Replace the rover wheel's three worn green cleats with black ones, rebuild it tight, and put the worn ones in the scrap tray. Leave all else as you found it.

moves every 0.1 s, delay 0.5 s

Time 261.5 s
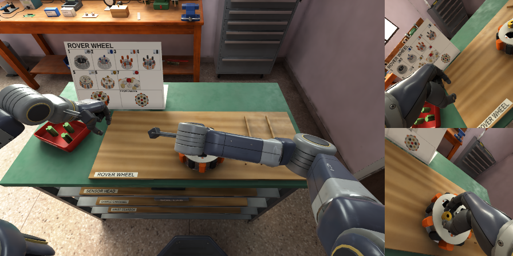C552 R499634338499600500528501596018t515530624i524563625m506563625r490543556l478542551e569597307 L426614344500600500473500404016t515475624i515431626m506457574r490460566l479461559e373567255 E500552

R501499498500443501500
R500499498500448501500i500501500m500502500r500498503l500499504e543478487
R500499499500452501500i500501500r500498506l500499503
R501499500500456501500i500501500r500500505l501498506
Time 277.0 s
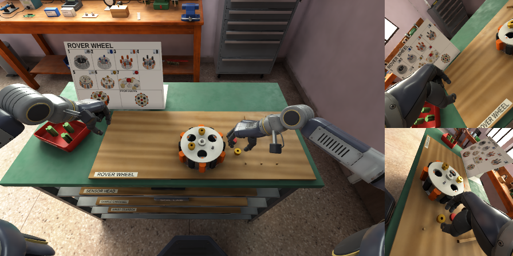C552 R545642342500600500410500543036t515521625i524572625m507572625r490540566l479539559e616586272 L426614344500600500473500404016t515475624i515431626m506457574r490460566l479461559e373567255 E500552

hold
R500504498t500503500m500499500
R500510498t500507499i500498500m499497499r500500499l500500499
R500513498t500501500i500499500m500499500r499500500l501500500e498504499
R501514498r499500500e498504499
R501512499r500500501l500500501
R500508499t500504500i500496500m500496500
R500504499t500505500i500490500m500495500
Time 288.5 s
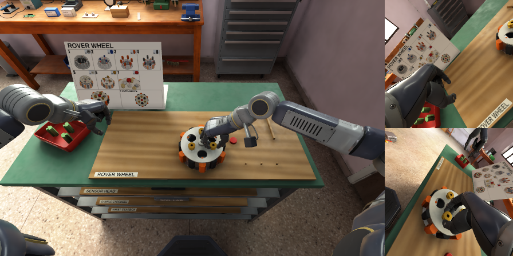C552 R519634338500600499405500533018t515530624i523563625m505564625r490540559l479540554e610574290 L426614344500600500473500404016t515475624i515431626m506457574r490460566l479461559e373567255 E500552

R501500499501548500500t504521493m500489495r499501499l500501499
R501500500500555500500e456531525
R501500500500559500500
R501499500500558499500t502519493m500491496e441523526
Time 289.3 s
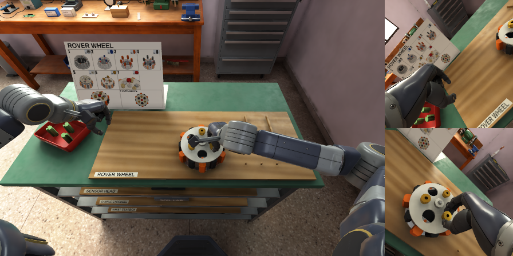C552 R519633338499600500498500600018t516530624i523563625m505563625r490542556l478542551e597590296 L426614344500600500473500404016t515475624i515431626m506457574r490460566l479461559e373567255 E500552

R502500499500445500500t500497500i500504500m500504500
R502500498499442500500m500503500e553471473
R500499498500445500500i500503500r500500501l500500501
R500499499500451501500r500499502l501498503
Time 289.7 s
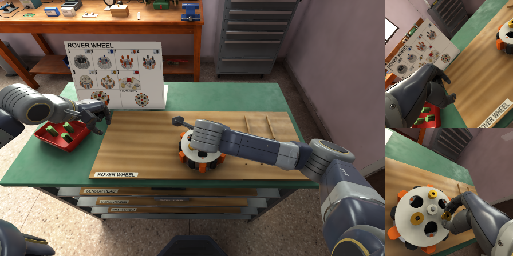C552 R519633338500600500549500587020t515528625i523564626m505564625r490543556l478542551e584596301 L426615344500600500473500404016t515475624i515431626m506457574r490460566l479461559e374567255 E500552

R500499499500456501500t499499500i500501500m501501500r500498506l501497504e520465493
R500498499500460501500r500499504l500499503
R501498500500463501500l500500502
R501498501500465502500r500500502l500500502
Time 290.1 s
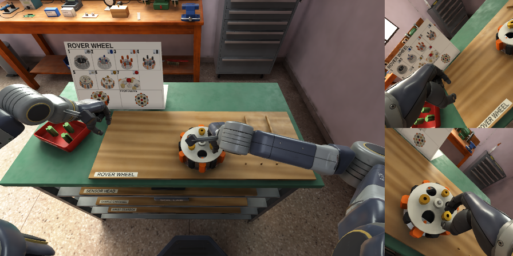C552 R519634338501600499481501598027t516526625i523567626m505568625r490543556l478542551e601588294 L426614344500600500473500404016t515475624i515431626m506457574r490460566l479461559e373567255 E500552

R500499501500463502500
R499499500500461501500r500500502e486530506
R499499499500460501500r500500502l501500502e478537510
R500500499500454500500r500500502
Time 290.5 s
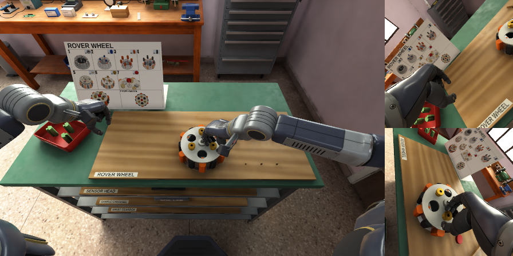C552 R519634337502600499423502564029t515525625i523569626m506569625r490541561l478540555e610573290 L426615344500600500473500404016t515475624i515431626m506457574r490460566l479461559e373567255 E500552

R501500499500446500500r500500502
R500499499500442500500r500500502l500500502e457490537
R500499499500442500500t500503500i500497500m500498500e453480538
R500499500501442499500t500506500i500495500m500496500e450478534
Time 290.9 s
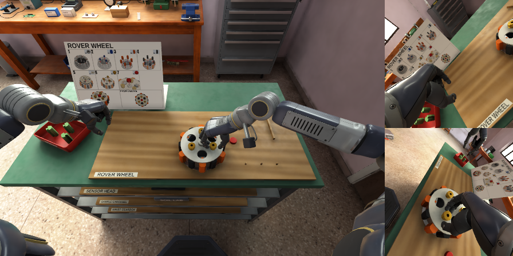C552 R519634338501600500401501513030t515525625i523569626m506569625r490541563l478539557e607577292 L426614344500600500473500404016t515475624i515431626m506457574r490460566l479461559e373567255 E500552

R500499500501443499500i500495500m500496500
R501499499500462499500t500503500i500494500m500496500e466488516
R500499499500485500500t499500499m500496500
Rt499506498i500498499m500499499
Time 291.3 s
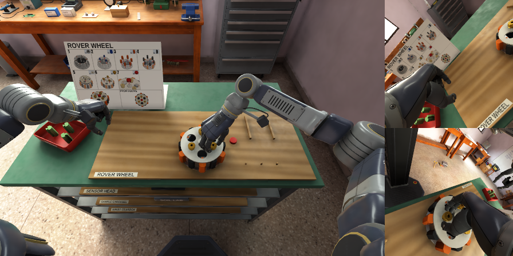C552 R519634338500600499420499440030t515525625i523569626m506569625r490541565l479539559e593580304 L426614344500600500473500404016t515475624i515431626m506457574r490460566l479461559e373567255 E500552

Rt500515496i499495498m500497498r500500498l501500498
Rt502523493i499491497m499493497r500500497
Rt502524492i499489496m499492497l501500497
R501499499500502499500t502522493r500500497
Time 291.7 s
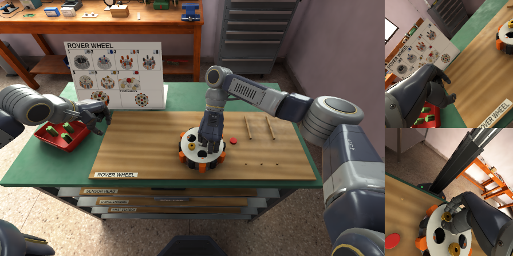C552 R519633337500600499484499401022t516527625i523564626m506565625r490541566l478539560e575573315 L426615344500600500473500404016t515475624i515431626m506457574r490460566l479461559e374567255 E500552

R502499498501520499500t502516495i498491497m500495498r500500497l501500497
R502500498501543500500e537510483
R502500498500556501500t503518494i498491497r500500497l500500498
R502499499500559501500t504521494i498490497m500494498l500500498e548514469
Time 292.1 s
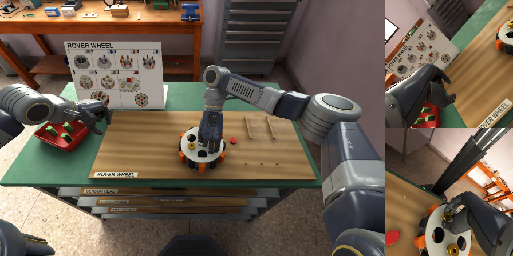C552 R519633338500600499486499401019t515529624i524563625m506563624r490541564l479539558e574572315 L426614344500600500473500404016t515475624i515431626m506457574r490460566l479461559e373567255 E500552

R501500499500559500500t505523492i498488496m500492497r500501497l500500498
R501500498500558500500t505522493r500501497l500501498e541506464
R501499498501553501500l500501498
R501500498501547501500r500501498
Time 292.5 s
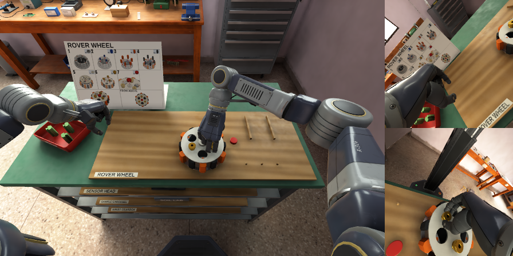C552 R519634338501600500456500410018t514529624i524563625m506562624r490541561l479539555e582575312 L426615344500600500473500404016t515475624i515431626m506457574r490460566l479461559e374567254 E500552

R501500498500543500500
R501500498500540500500r500501499l500501499
R500500498500538500500e505501493
R500500498500538500500
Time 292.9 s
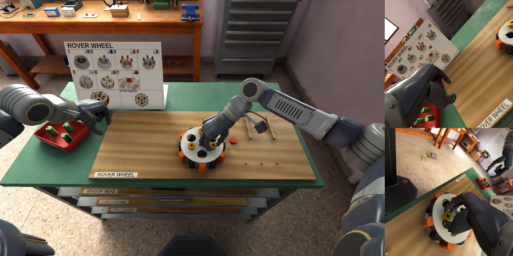C552 R519634338501600499402501478018t515530624i523563625m506562624r490541558l479540553e601579297 L426614344500600500473500404016t515475624i515431626m506457574r490460566l479461559e373567255 E500552

R500500498500540500500
R500500498501542500500
R500500499501546499500
R500500499500552499500e461530522
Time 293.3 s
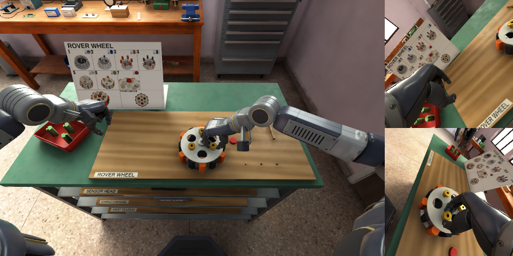C552 R519634338500600499410500543018t515530624i523564625m506562624r490542556l478541551e610578289 L426615344500600500473500404016t515475624i515431626m506457574r490460566l479461559e373567255 E500552

R500500499500557499500
R500499500501559499500e442523528
R500499499501551499500t503514496i499491497m500495498
R500500499500527499500t501504499i500498499m500499499
